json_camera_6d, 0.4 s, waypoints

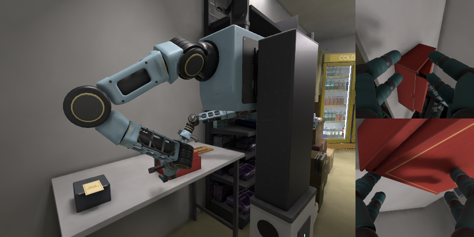R -1 197 1003, -48 84 -24, 3 -26 -97, 92, tips 18 -53 132, 19 55 131, -19 53 131, -19 -53 131. L -66 216 701, -37 43 82, -35 -89 30, 36, tips 18 26 131, 19 -26 131, -19 -26 131, -19 26 131. Base. Camera 398, -3 -99 -11
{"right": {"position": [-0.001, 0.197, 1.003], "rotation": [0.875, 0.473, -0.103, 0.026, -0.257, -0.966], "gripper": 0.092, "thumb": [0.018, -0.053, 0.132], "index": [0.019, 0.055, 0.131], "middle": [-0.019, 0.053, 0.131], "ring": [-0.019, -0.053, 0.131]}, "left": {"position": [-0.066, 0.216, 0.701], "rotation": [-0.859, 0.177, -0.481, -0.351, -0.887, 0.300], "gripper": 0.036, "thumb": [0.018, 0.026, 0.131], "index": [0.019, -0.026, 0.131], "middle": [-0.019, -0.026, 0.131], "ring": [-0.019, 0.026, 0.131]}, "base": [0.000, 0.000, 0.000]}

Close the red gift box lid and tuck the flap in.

{"right": {"position": [-0.002, 0.199, 1.003], "rotation": [0.874, 0.475, -0.102, 0.022, -0.249, -0.968], "gripper": 0.077, "thumb": [0.018, -0.053, 0.132], "index": [0.019, 0.048, 0.132], "middle": [-0.019, 0.053, 0.131], "ring": [-0.019, -0.053, 0.131]}, "left": {"position": [-0.166, 0.236, 0.631], "rotation": [-0.833, 0.127, -0.539, -0.291, -0.929, 0.230], "gripper": 0.037, "thumb": [0.018, 0.026, 0.131], "index": [0.019, -0.026, 0.131], "middle": [-0.019, -0.026, 0.131], "ring": [-0.019, 0.026, 0.131]}, "base": [0.000, 0.000, 0.000]}
